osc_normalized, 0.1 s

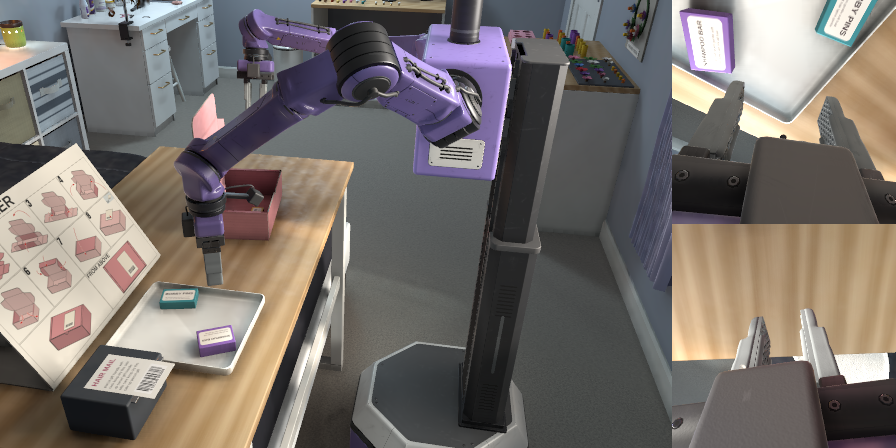R 589 -228 199, -2 27 -96, 99 12 2, 30. L 475 437 117, 0 0 -100, 39 -92 0, 67. Base. Camera 90 1316 750, 15 -85 -50, -98 -18 1

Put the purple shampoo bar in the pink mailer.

[0.000, 0.000, 0.000, 0.000, 0.000, 0.000, 0.37, -0.036, 0.114, -0.068, 0.001, 0.001, 0.023, -0.42, 0.000, 0.000, 0.000]
